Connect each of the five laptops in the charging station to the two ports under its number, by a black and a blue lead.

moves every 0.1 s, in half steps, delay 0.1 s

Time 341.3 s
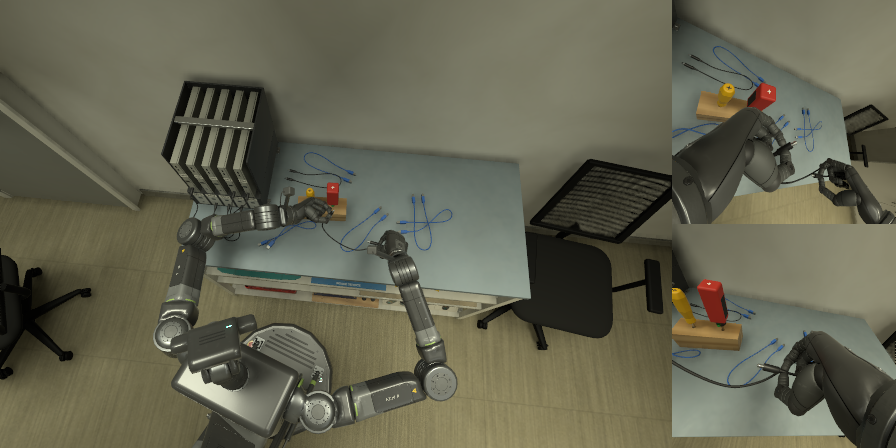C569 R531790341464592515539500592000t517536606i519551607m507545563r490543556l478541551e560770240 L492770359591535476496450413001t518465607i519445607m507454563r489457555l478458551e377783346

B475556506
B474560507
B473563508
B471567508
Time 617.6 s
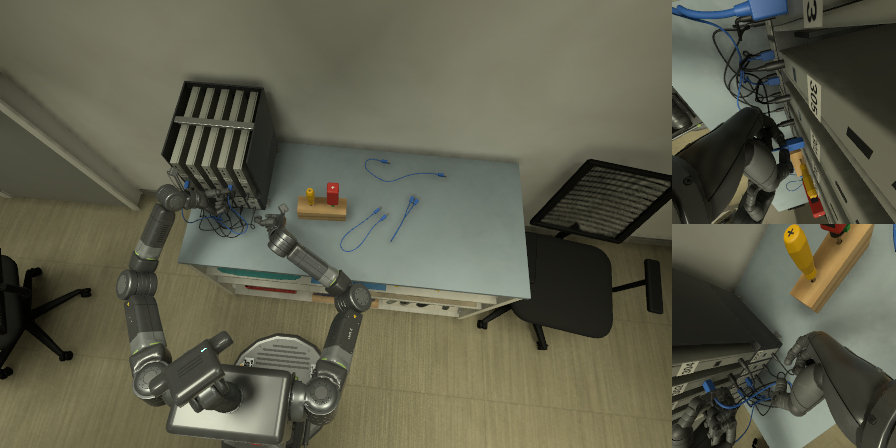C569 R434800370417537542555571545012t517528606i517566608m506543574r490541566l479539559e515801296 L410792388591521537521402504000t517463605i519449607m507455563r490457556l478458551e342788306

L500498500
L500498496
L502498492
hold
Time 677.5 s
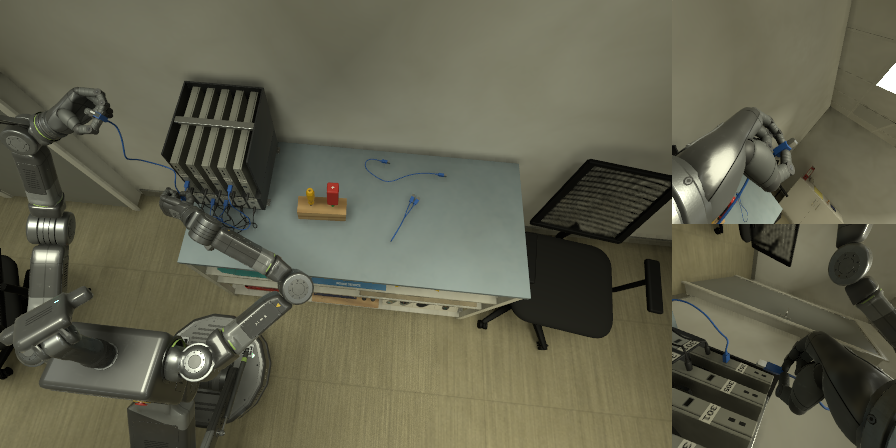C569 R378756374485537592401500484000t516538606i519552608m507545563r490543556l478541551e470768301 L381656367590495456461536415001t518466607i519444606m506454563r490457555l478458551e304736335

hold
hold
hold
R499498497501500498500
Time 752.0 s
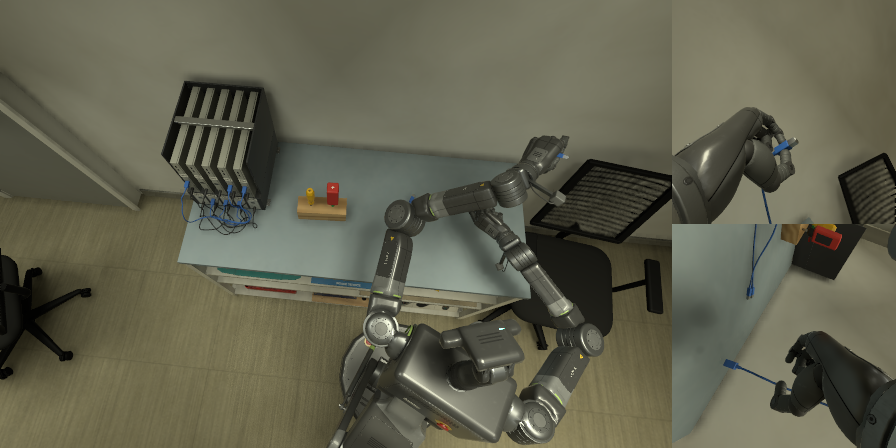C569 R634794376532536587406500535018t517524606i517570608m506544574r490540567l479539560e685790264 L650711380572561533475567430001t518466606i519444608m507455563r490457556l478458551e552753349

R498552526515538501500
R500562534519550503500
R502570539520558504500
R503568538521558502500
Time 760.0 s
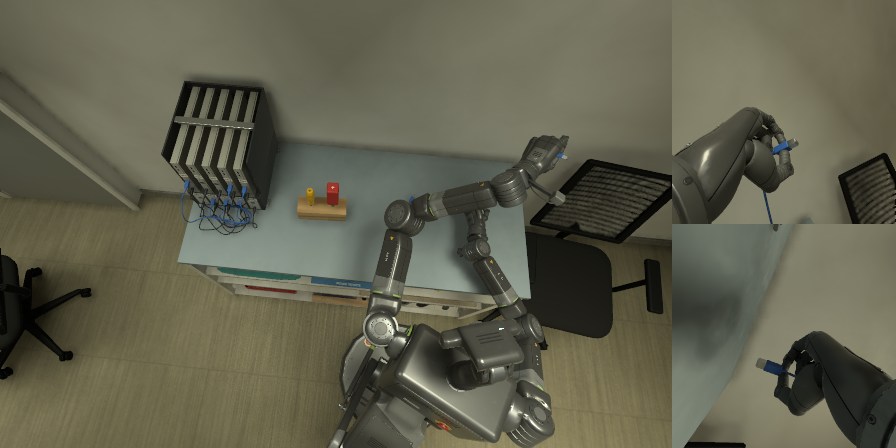C569 R641814390574524563438490578000t518536606i520552608m506545563r490542556l478542551e657813273 L650711380572561533475567430001t517465606i519444608m507455563r490457556l478458551e552753349

hold
hold
hold
hold
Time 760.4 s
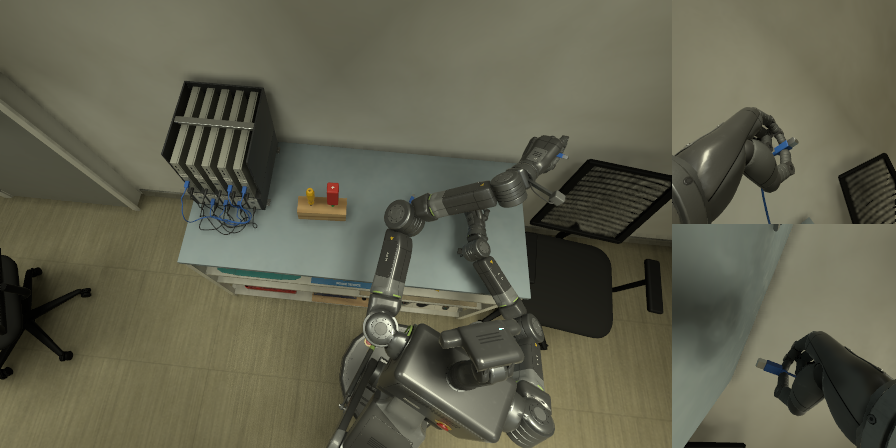C569 R641814390574524563438490578000t518536606i520552608m506545563r490542556l478542551e657813273 L650711380572561533475567430001t518465606i519444608m507455563r490457556l478458551e552753349

hold
hold
hold
hold
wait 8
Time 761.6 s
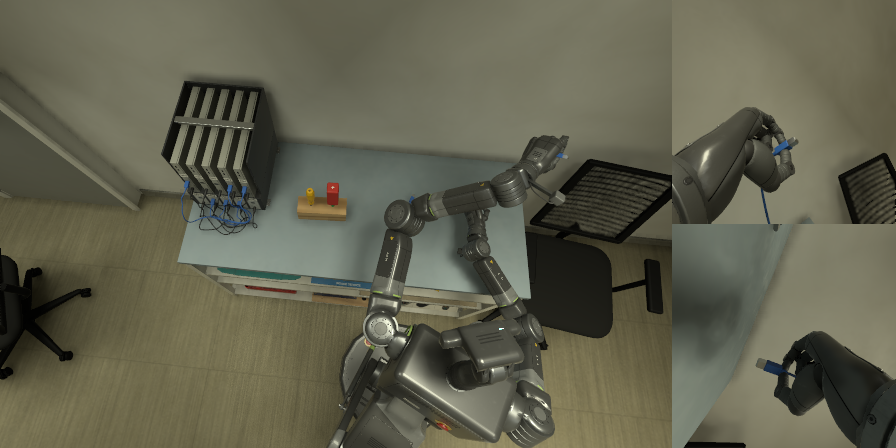C569 R641814390574524563438490578000t518536606i520552608m506545563r490542556l478542551e657813273 L650711380572561533475567430001t518465606i519444608m507455563r490457556l478458551e552753349

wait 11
R498490487493502512500 L486516501496500498500e483512507
R493482476484504526500 L469540506492500498500e461532513
R485470465476506541500 L446572516488500498500e440556520
R481468458470508548500e512468516 L432592521484502496500e423574520
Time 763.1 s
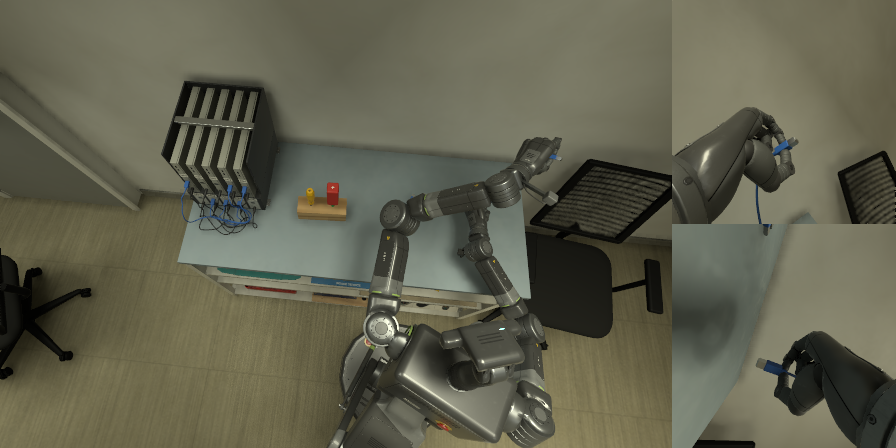C569 R639811385569544557442487581000t518536606i520552608m506545563r490542556l478542551e658812274 L643721382573562529476563427001t518465606i519444608m507455563r490457556l478458551e546759351

R481466456467510553500e517458518 L427606522482502495500e413584515
R486466454467510553500e513460518 L432612521480502494500e413584506
R486466454466510555500e511460517 L441616516480500496500e420582498
R487466452466510555500e512460516 L450622514478500495500e423578491
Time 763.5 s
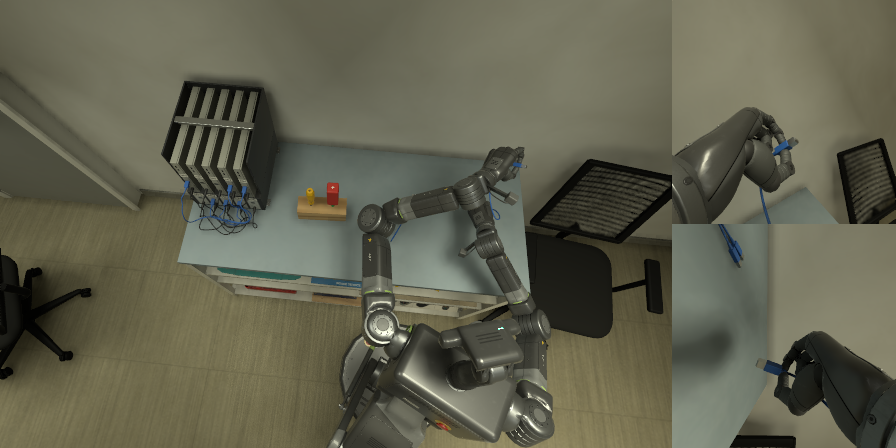C569 R635807378554573542451486586000t518536606i520552608m506545563r490542556l478542551e661805277 L632740386575562522477556420001t518465606i519444608m507455563r490457556l478458551e529775353

R486466454466512555500e508464515 L460624511478502495500
R486468454466512555500e510464512 L463630510478502495500
R485470456466510555500e511466508 L462626503473502495500
R490470456467510553500e509474505 L455610492472502494500
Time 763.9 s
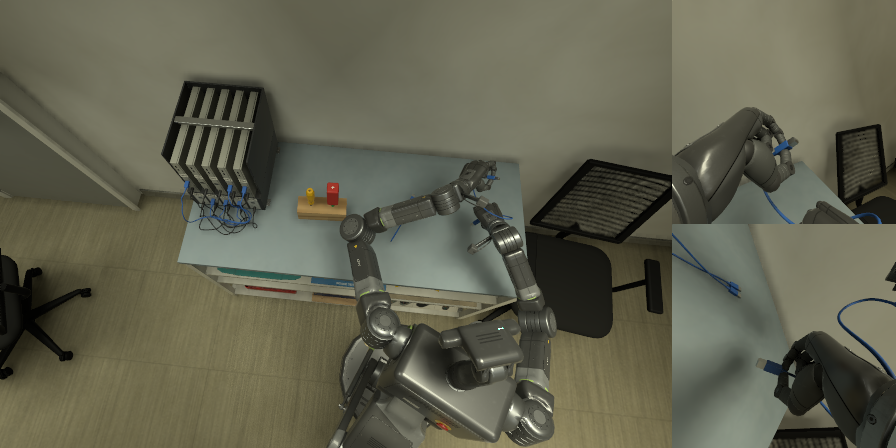C569 R631802368526594521462490592000t518536606i520552608m506545563r490542556l478542551e663798279 L624765388578562512479544413001t518465606i519444608m507455563r490457556l478458551e515788349

R491470454468512556500e504484505 L443554463468502492500
R495464454473514556500e518482496 L432488436467502489500
R517434459490526549500e548468483 L432434416470500488500
R542406468509540539500e568458471 L443420408472496489500
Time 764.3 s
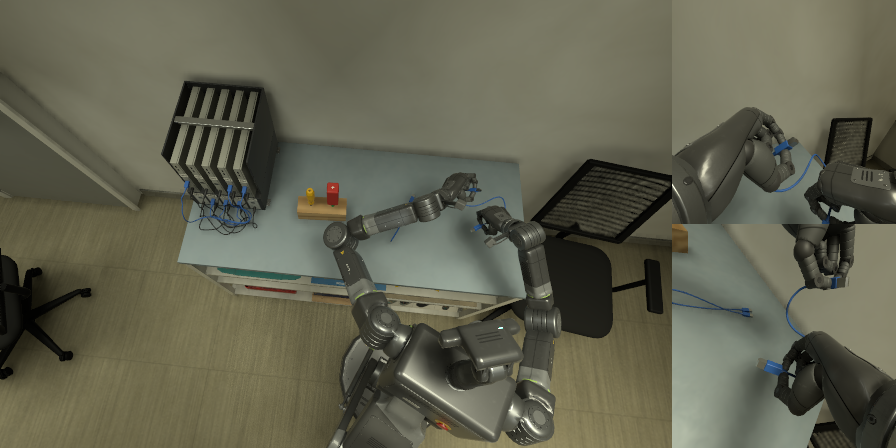C569 R630793359489599505478493597000t518536606i520552608m506545563r490542556l478542551e668794278 L611766376583556498481524405001t518465606i519444608m507455563r490457556l478458551e502789345

R560386477524552527500e571456465 L469416397473488490500
R563384484531552519500e566450465 L493420394471480491500
R553404490527544512500e548456474 L514434406460480494500
R540430494522532510500 L524450429446486496500
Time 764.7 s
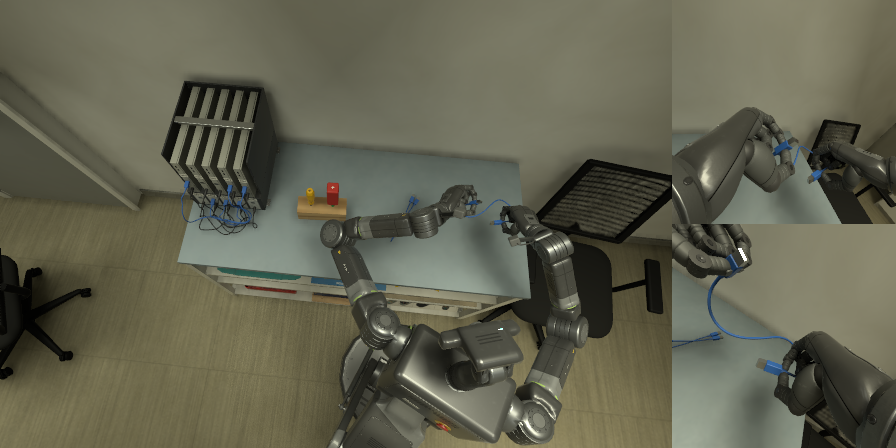C569 R641773357482595527511475596000t518536606i520552608m506545563r490542556l478542551e680785271 L610752358586550495493502400001t518465606i519444608m507455563r490457556l478458551e507782348

R520462497513518505500 L521472466436500500500
R506484497 L508488498436512502500
L498498512445518500500
L496500512460516499500
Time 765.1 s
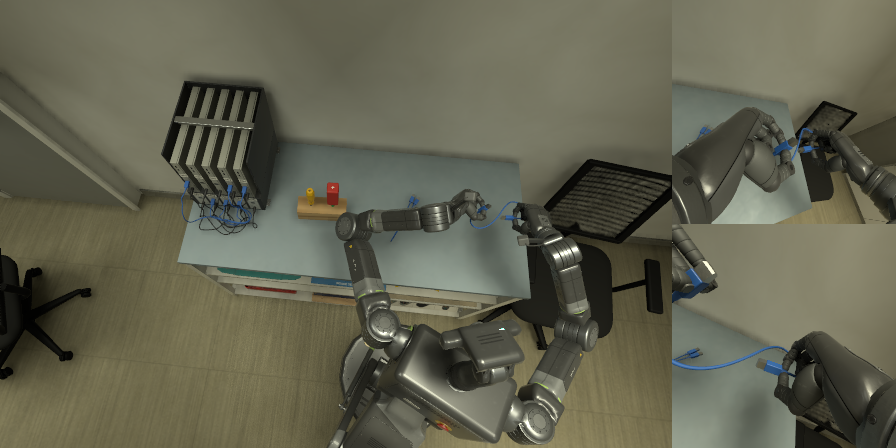C569 R643770358483593532516471594000t518536606i520552608m506545563r490542556l478542551e682784270 L611750356585544471487464408001t518465606i519444608m507455563r490457556l478458551e515779351

L497498505476510498500
hold
hold
hold
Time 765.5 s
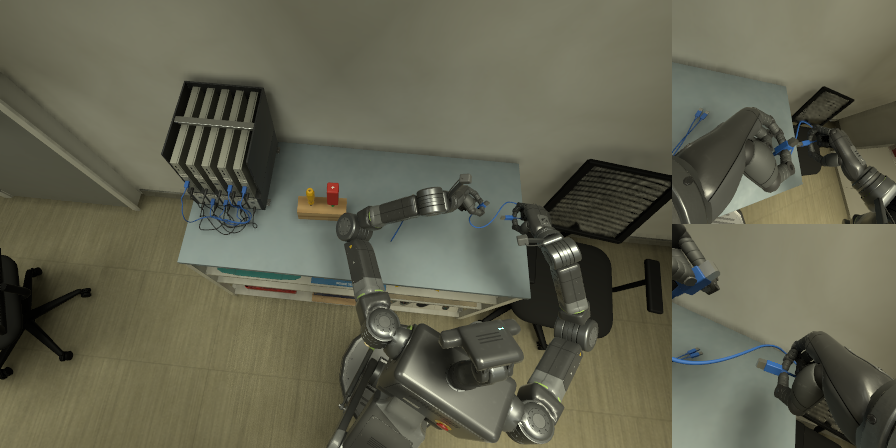C569 R643770357483593532516471594000t518536606i520552608m506545563r490542556l478542551e682784270 L611750357584541465484457411001t518465606i519444608m507455563r490457556l478458551e516780351

R501498498
hold
L502500496t500488493
L505500496
hold
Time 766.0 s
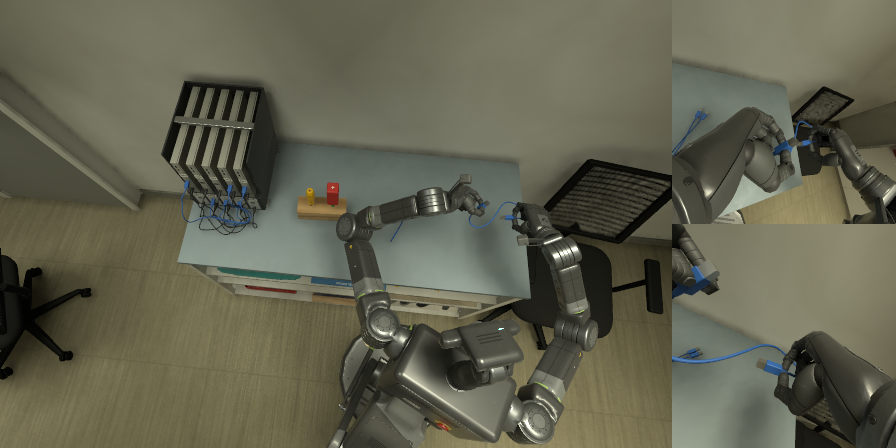C569 R643770358483593532516471594000t518536606i520552608m506545563r490542556l478542551e682784270 L611750357584541465484457411001t518465606i519444608m507455563r490457556l478458551e516780351

hold
hold
hold
hold
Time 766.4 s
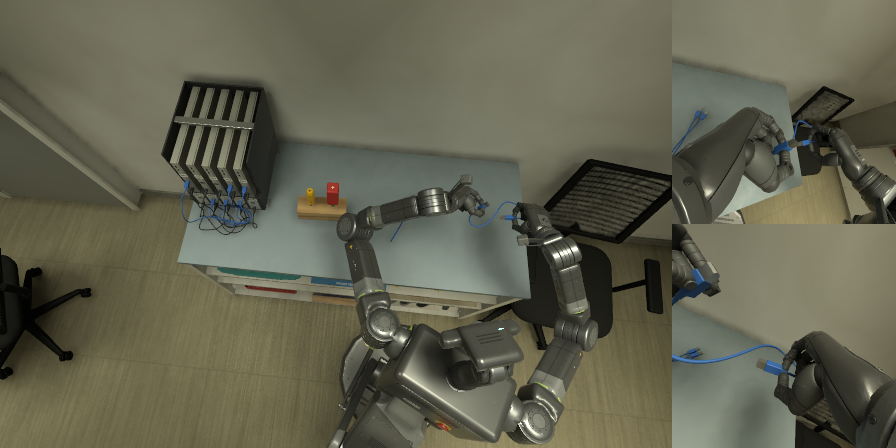C569 R643770358483593532516471594000t518536606i520552608m506545563r490542556l478542551e682784270 L611750357584541465484457411001t517465606i519444608m507455563r490457556l478458551e516780351

hold
hold
hold
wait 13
Lt503488494
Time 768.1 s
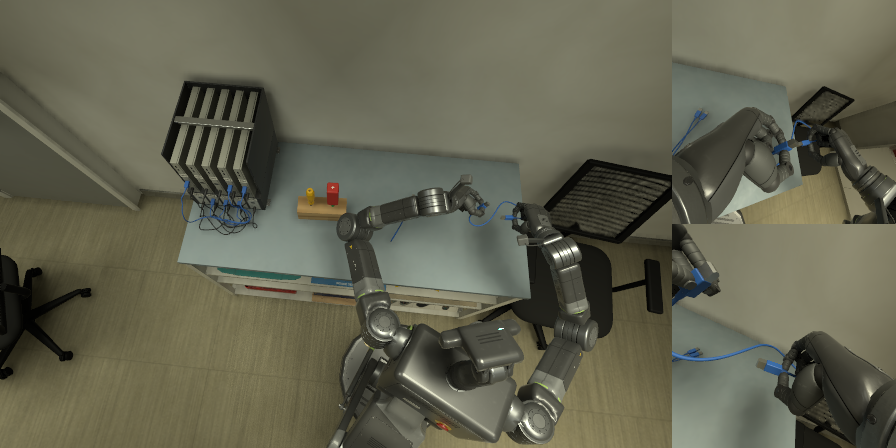C569 R643770358483593532516471594000t518536606i520552608m506545563r490542556l478542551e682784270 L611750357584541465484457411001t517465606i519444608m507455563r490457556l478458551e516780351

B498504502
B494511505
B490519509
B485527513
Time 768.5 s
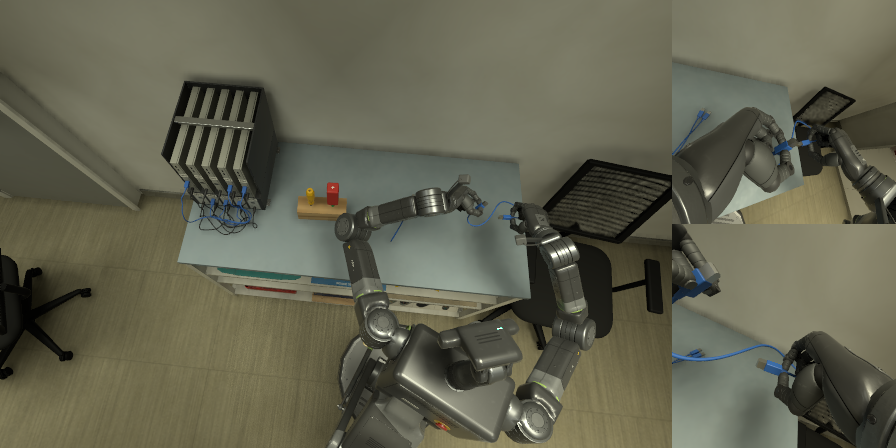C569 R638770359482593531515471595000t518536606i520552608m506545563r490542556l478542551e677784272 L607751357584542466485457411001t518465606i519444608m507455563r490457556l478458551e510780351

B481535517
B477543521
L496498498 B474549524
B471553526
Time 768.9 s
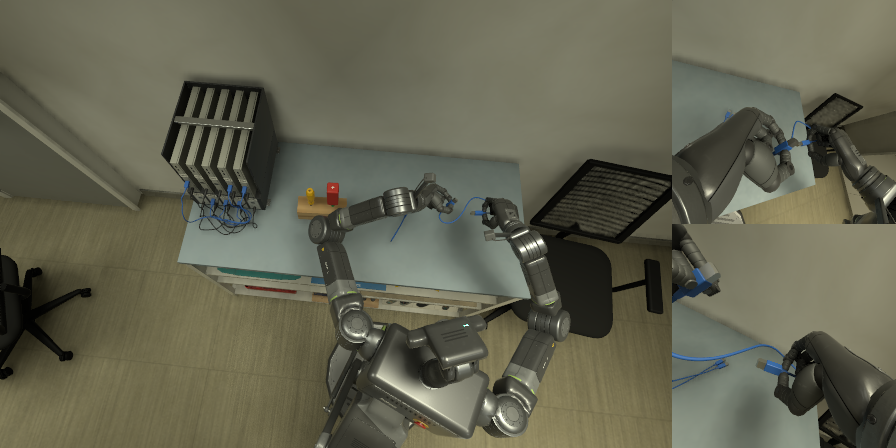C569 R611770363480593530509471595000t518536606i520552608m506545563r490542556l478542551e655784279 L579750360586541471491457410001t518465606i519444608m507455563r490457556l478458551e484780348

B468557528
B466560529
B465562530
B464563531
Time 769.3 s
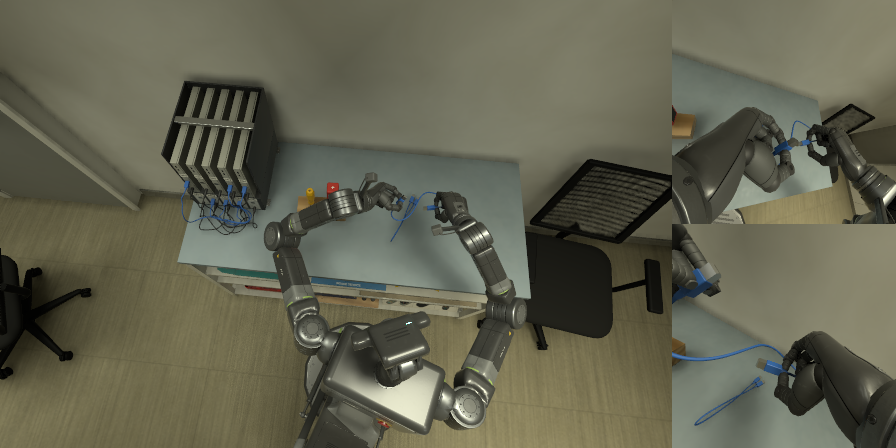C569 R565770368478593528500471596000t518536606i520552608m506545563r490542556l478542551e622784287 L535750361589541480499457410001t518465606i519444608m507455563r490457556l478458551e446780341

B464564531
B466562530
B467560530
B469555528
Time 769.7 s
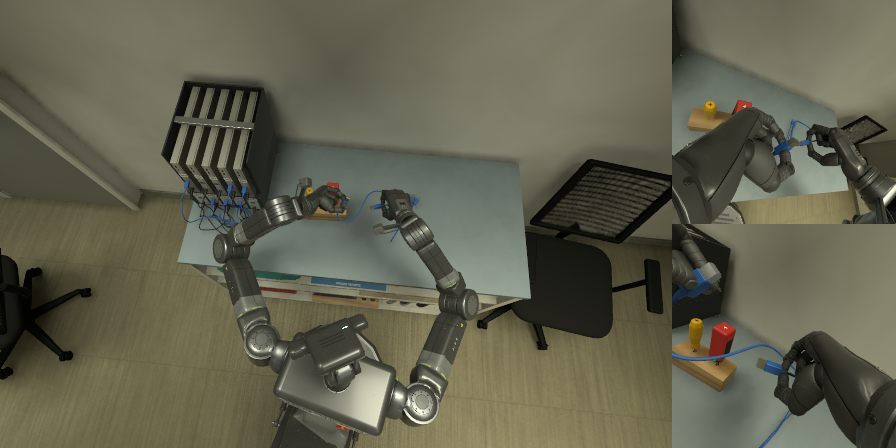C569 R524770368475593526491471595000t518536606i520552608m506545563r490542556l478542551e588784292 L494751359590541488507457410001t518465606i519444608m507455563r490457556l478458551e408780331

B471552526
B475546522
B479539519
B482533516
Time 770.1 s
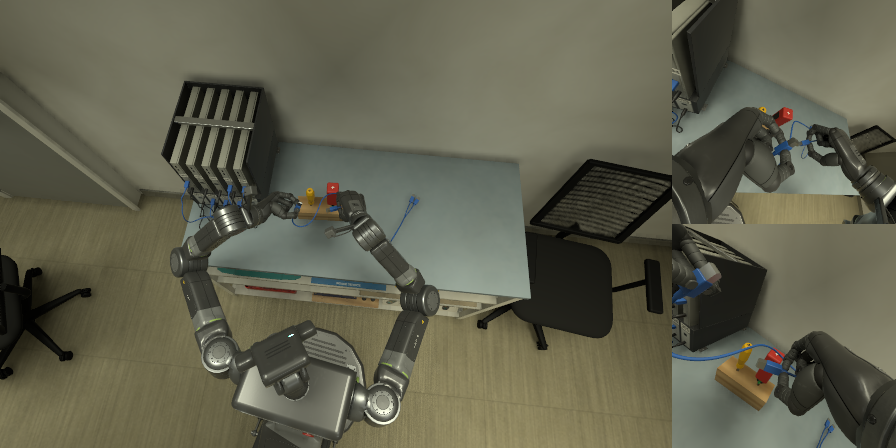C569 R497770366474593525486471595000t518536606i520552608m506545563r490542556l478542551e561784294 L468750355591541493512457410001t518465606i519444608m507455563r490457556l478458551e379780321

B486525512
B491517508
B496508504
B499505502
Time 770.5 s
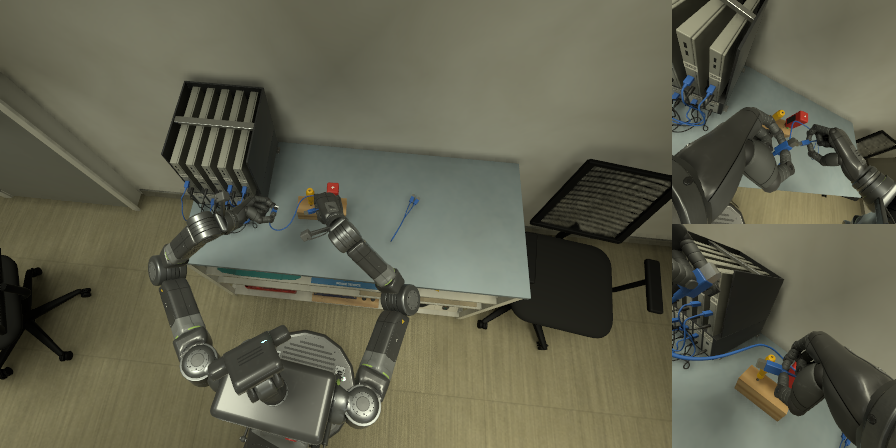C569 R484770364473593524483471594000t518536606i520552608m506545563r490542556l478542551e551784294 L455750353591541495514457411001t518465606i519444608m507455563r490457556l478458551e368780317

B499508504
B497517507
B496526512
B494534515
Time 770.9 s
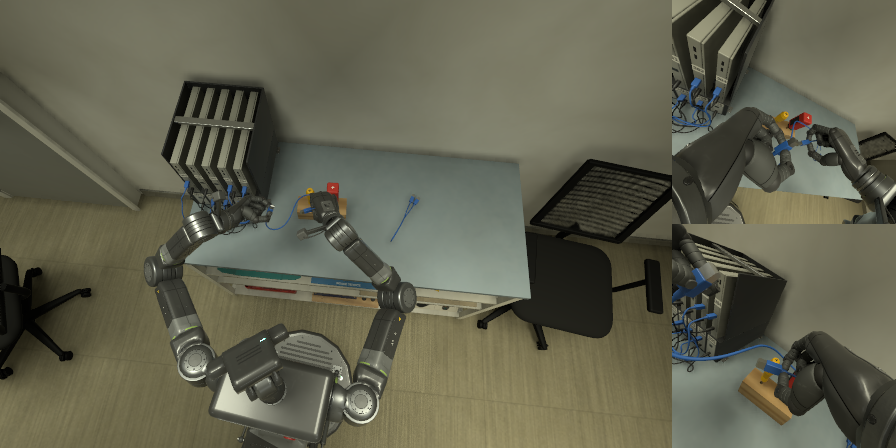C569 R474770365472593524481471594000t518536606i520552608m506545563r490542556l478542551e543784297 L446750353591542497517458411001t518465606i519444608m507455563r490457556l478458551e359780315

B493541518
B492547521
B491553523
B490557526
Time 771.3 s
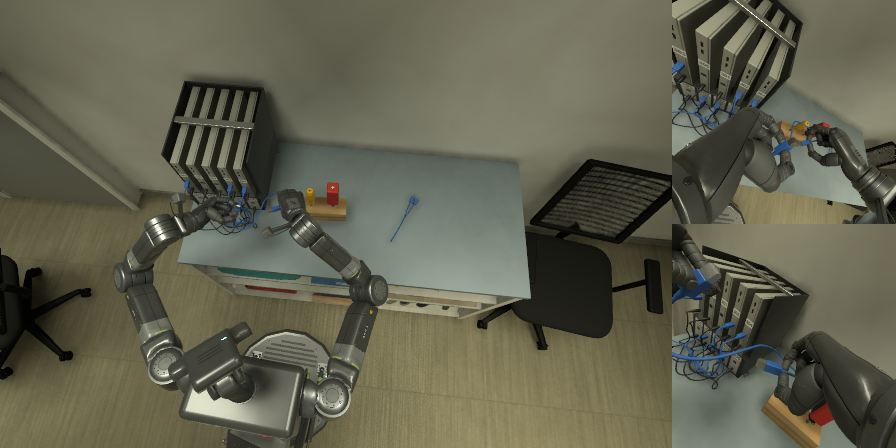C569 R449770367471593522476471593000t518536606i520552608m506545563r490542556l478542551e519784302 L421750353591541502522457412001t518465606i519444608m507455563r490457556l478458551e335780310

B489562528
B489564529
B488568530
B488568530
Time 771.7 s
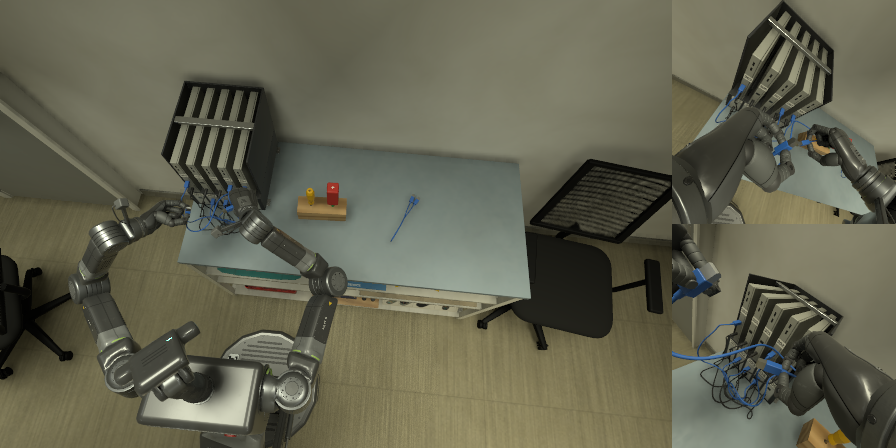C569 R404770366469593519468471590000t518536606i520552608m506545563r490542556l478542551e485784308 L378750350590541511530457414001t518465606i519444608m507455563r490457556l478458551e301780300

B488567531
B489566530
B489563528
B490561527
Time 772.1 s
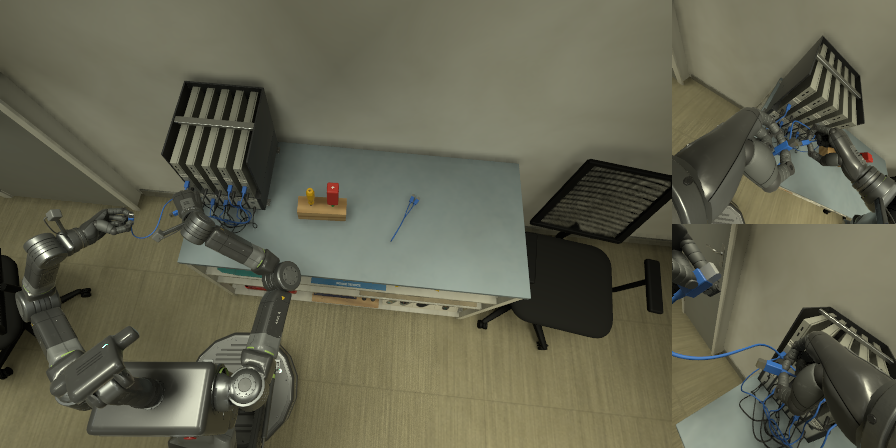C569 R364770362468593516460471587000t518536606i520552608m506545563r490542556l478542551e449784311 L339751344589541518537457417001t518465606i519444608m507455563r490457556l478458551e267780287

B490555525
B491550523
B492544520
B494538517
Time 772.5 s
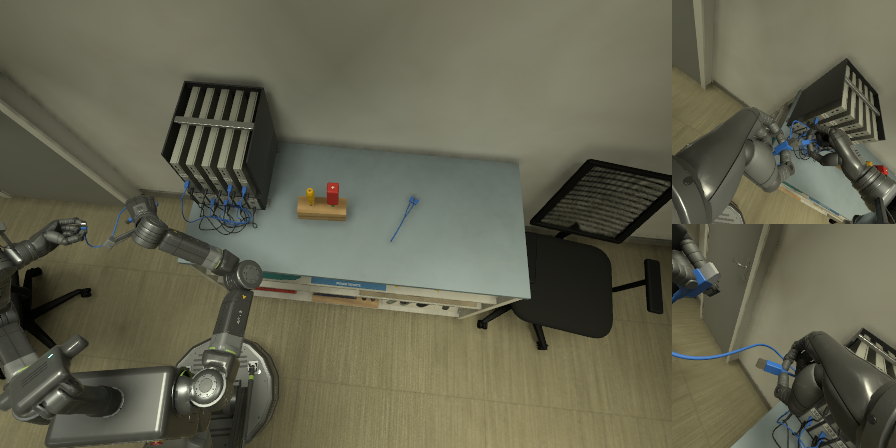C569 R335770356467593514455471584000t518536606i520552608m506545563r490542556l478542551e422784311 L311750336588541524542457420001t518465606i519444608m507455563r490457556l478458551e241780275

B496530513
B497522510
B498514507
hold
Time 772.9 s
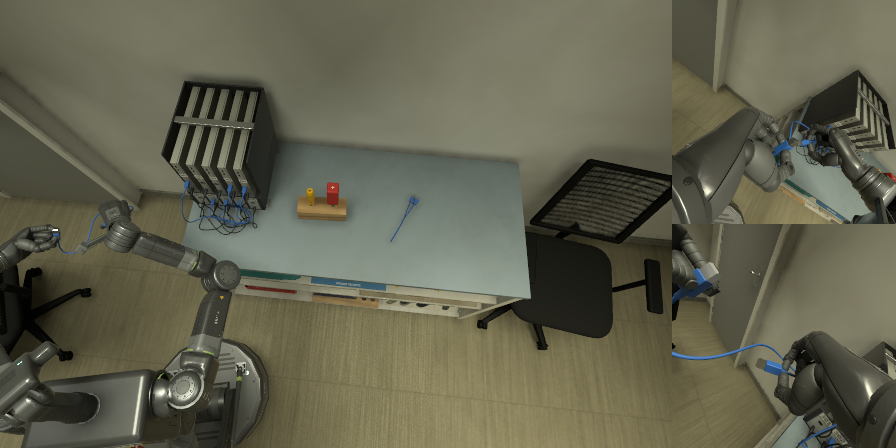C569 R323770354467593513452471583000t518536606i520552608m506545563r490542556l478542551e409784311 L299751333587541526544457421001t518465606i519444608m507455563r490457556l478458551e230780269

hold
hold
hold
hold
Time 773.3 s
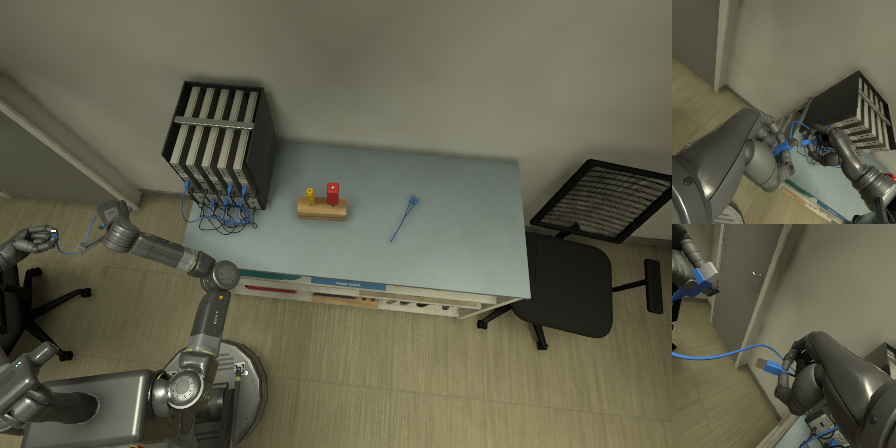C569 R324770354466593513452471583000t518536606i520552608m506545563r490542556l478542551e409784311 L300750334587541526544457421001t518465606i519444608m507455563r490457556l478458551e229780269

hold
hold
hold
hold
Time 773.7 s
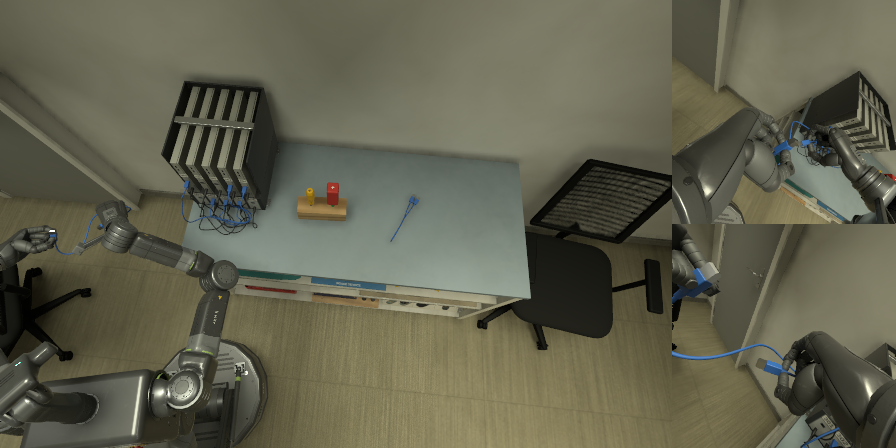C569 R323770354467593514452471583000t518536606i520552608m506545563r490542556l478542551e408784311 L300750333587541526544457421001t518465606i519444608m507455563r490457556l478458551e229780269

hold
hold
hold
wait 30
L495510493507508508500
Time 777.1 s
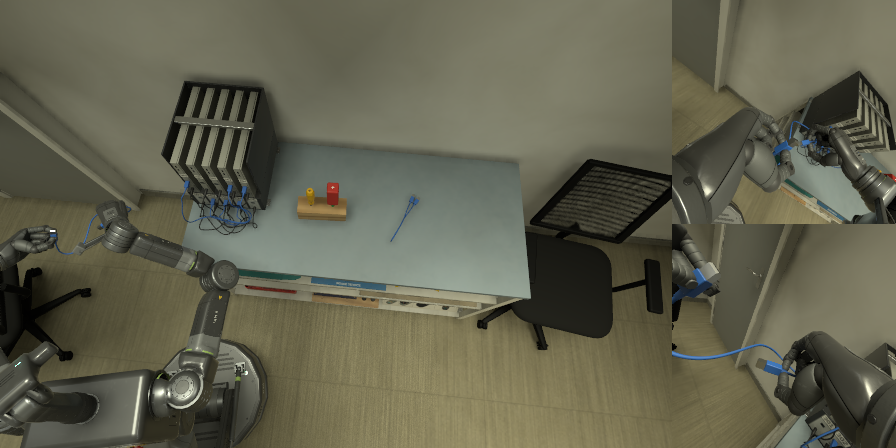C569 R323770354467593514452471583000t518536606i520552608m506545563r490542556l478542551e408784311 L300750333587541526544457421001t518465606i519444608m507455563r490457556l478458551e229780269

L485524485516516520500
L474542477526526532500
L467552473533532540500
L464562469537538545500
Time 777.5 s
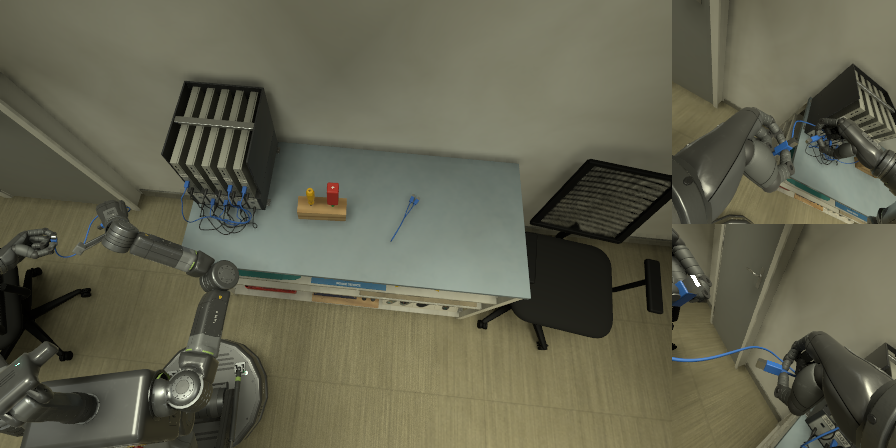C569 R323770354466593513452471583000t518536606i520552608m506545563r490542556l478542551e408784311 L295758330582553521537477410001t518465606i519444608m507455563r490457556l478458551e224785261

L465562468538538548500
L470562468538540548500
L477560472539540546500
L491556479543540543500
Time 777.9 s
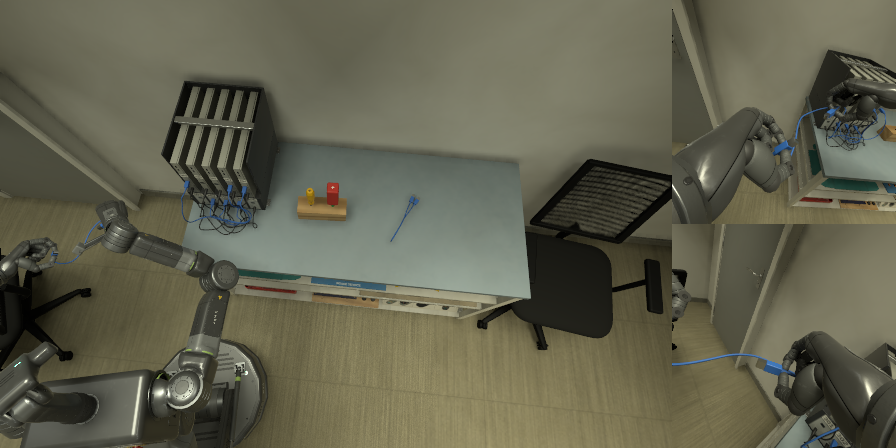C569 R323770354466593514452471583000t518536606i520552608m506545563r490542556l478542551e408784311 L287773324566573517511514402001t518465606i519444608m507455563r490457556l478458551e218790246

R505500498 L507548488545540540500
R524504493499502502500 L529540497545540538500
R550512488498504504500 L549534506547542534500
R586522480495508504500 L576524518550542529500
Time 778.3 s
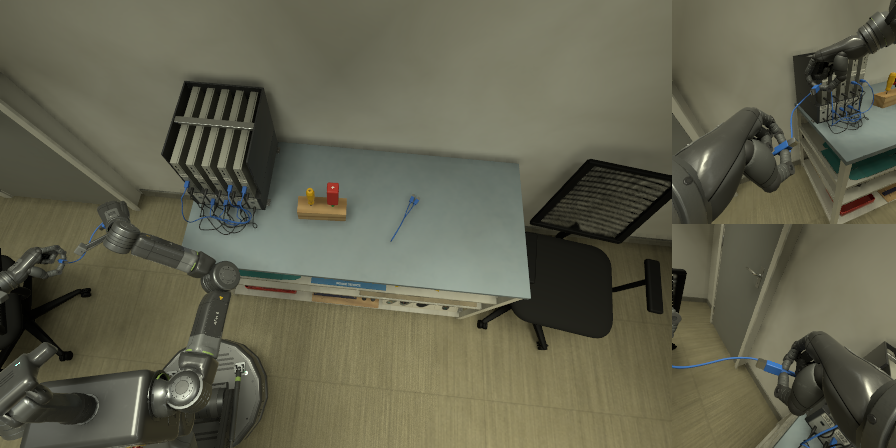C569 R327771353466593513454471584000t518536606i520552608m506545563r490542556l478542551e412786310 L291780324554581524483538409001t518465606i519444608m507455563r490457556l478458551e218794241

R611530475494508506500 L596514529549542524500
R630534470493510505500 L612504537549542519500
R635536468493510505500 L622498543547540514500
R635536468493512505500 L627490547543538509500
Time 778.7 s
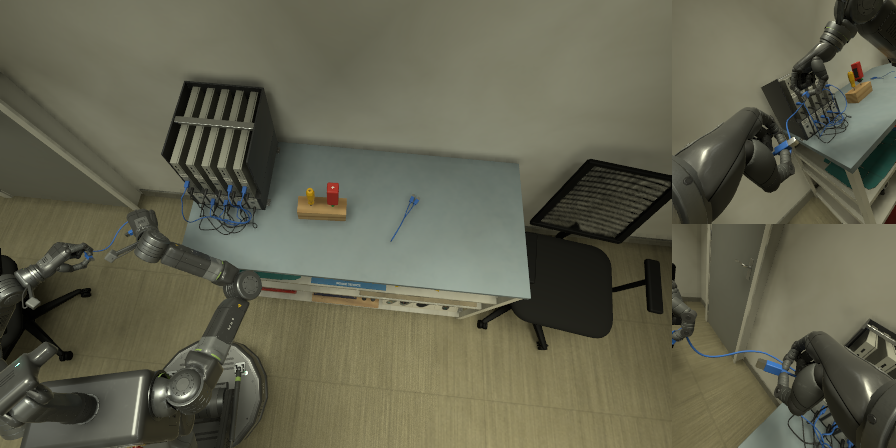C569 R349778348463592512460472588000t518536606i520552608m506545563r490542556l478542551e431795303 L311782331551578535454559434001t518465606i519444608m507455563r490457556l478458551e227803255

R632538469492512507500 L627486550540536506500
R633538471489514508500 L631482552538534505500
R631538475488516510500 L631482552536532501500
R630538481484522512500 L629480551536532501500
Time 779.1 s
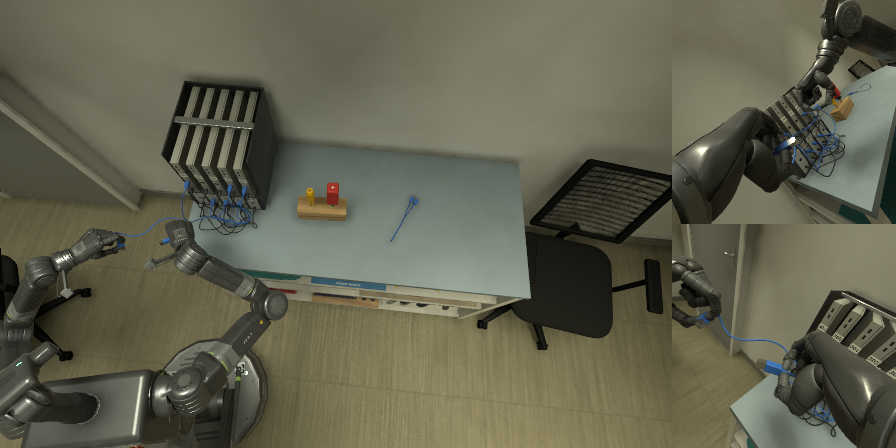C569 R374785343459591510470476592000t518536606i520552608m506545563r490542556l478542551e451802288 L336779341558571541440571463001t518465606i519444608m507455563r490457556l478458551e245807272

R626540486480530516500 L627480552536532501500
R621540494474540523500 L626480554536534501500
R611540505470546527500 L624482553535532503500
R597538513468550530500 L621482553535532503500
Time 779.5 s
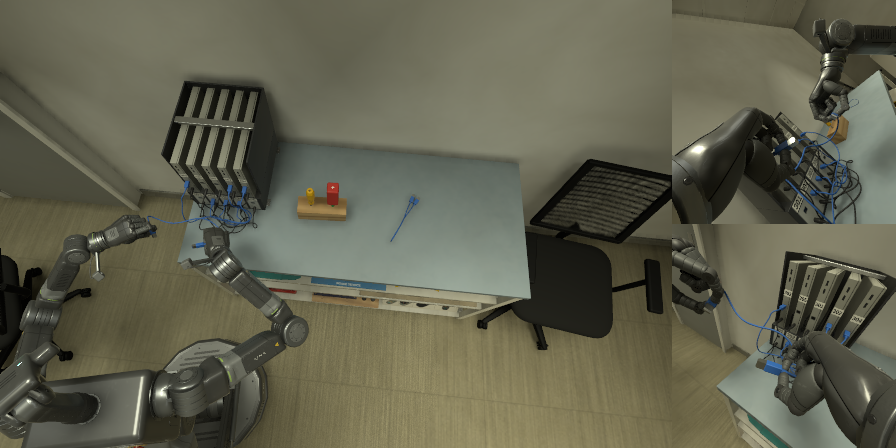C569 R397793342449585508496489599000t518536606i520552608m506545563r490542556l478542551e466804269 L361776352566562542434575494001t518465606i519444608m507455563r490457556l478458551e266805286

R580532520465552531500 L615482548533528502500
R565528523465552531500 L590484539527524501500
R552524526466552530500 L565488528521518500500e576466523
R542524527466554530500 L533492515e536474513
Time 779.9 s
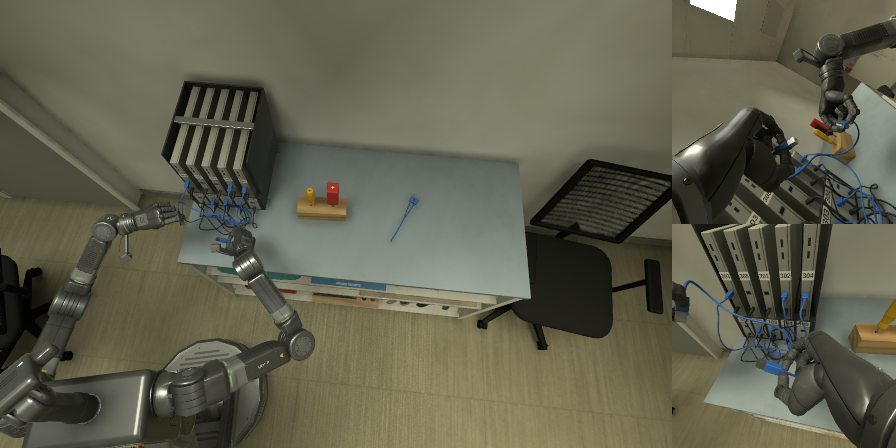C569 R412799347433573510533517593000t518536606i520552608m506545563r490542556l478542551e468806263 L381773361573555541434573520001t518465606i519444608m507455563r490457556l478458551e287799293

R534520530466554530500
R530518534465554531500 L499496497503500499500
R525516534465552531500
R523518533465552531500
